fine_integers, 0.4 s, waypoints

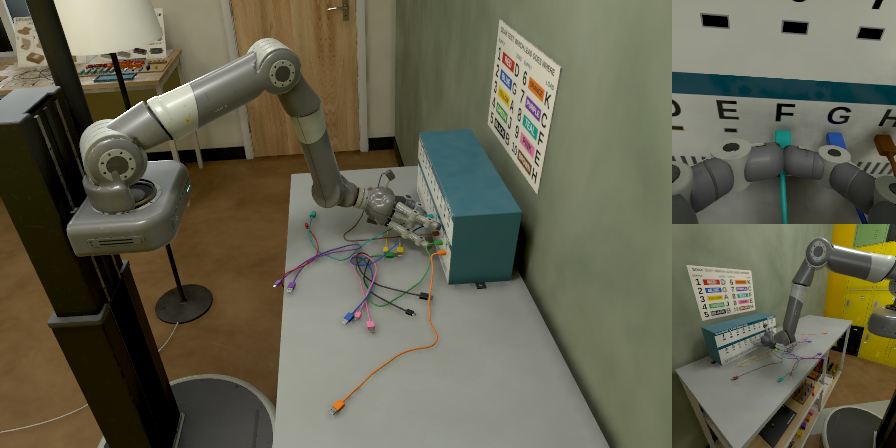R 763 226 72, 94 -4 -35, -3 -100 3, 0, tips 0 -12 158, 30 97 175, 0 7 159, -30 105 172. Base. Camera 509 -1015 893, 0 83 -55, 100 -4 -5
76284,22617,7178,25388,-138,17669,0,0,-1155,15789,3034,9733,17478,0,748,15921,-3034,10483,17232,0,0,0

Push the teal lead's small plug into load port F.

76555,22515,7282,25361,-35,17745,40,0,-724,15626,3034,9775,17449,0,248,15714,-3034,10935,16881,-7,0,1
